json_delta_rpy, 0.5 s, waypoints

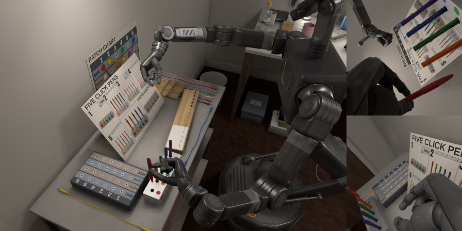R 629 92 1058, -44 72 -53, 89 42 -17, 4, tips 15 33 124, 16 61 125, 6 43 75, -10 40 66, -21 39 60. L 571 447 979, 100 -8 -2, 8 99 -8, 0, tips 14 -37 125, 16 -56 126, 6 -44 68, -10 -41 60, -21 -40 54. Base. Camera 441 916 1695, 10 -71 -70, -99 -14 0

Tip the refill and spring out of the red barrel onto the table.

{"right": {"position": {"x": 0.1, "y": -0.1, "z": -0.1}, "rotation": {"roll": 0.1, "pitch": -0.1, "yaw": 0.0}, "thumb": {"thumb_x": 0.2, "thumb_y": 0.2, "thumb_z": 0.0}, "index": {"index_x": -0.1, "index_y": 0.0, "index_z": 0.0}, "middle": {"middle_x": 0.0, "middle_y": -0.1, "middle_z": 0.0}, "ring": {"ring_x": -0.1, "ring_y": 0.0, "ring_z": -0.2}, "little": {"little_x": -0.2, "little_y": 0.8, "little_z": -0.8}}, "left": {"position": {"x": 10.1, "y": -18.4, "z": 113.7}, "rotation": {"roll": -19.2, "pitch": 3.6, "yaw": 6.9}, "thumb": {"thumb_x": 2.0, "thumb_y": -8.0, "thumb_z": -2.0}, "index": {"index_x": 1.1, "index_y": 6.9, "index_z": -2.2}, "middle": {"middle_x": 0.0, "middle_y": 0.0, "middle_z": -0.6}, "ring": {"ring_x": -0.5, "ring_y": -0.6, "ring_z": -0.7}, "little": {"little_x": 0.0, "little_y": -1.0, "little_z": -1.0}}}
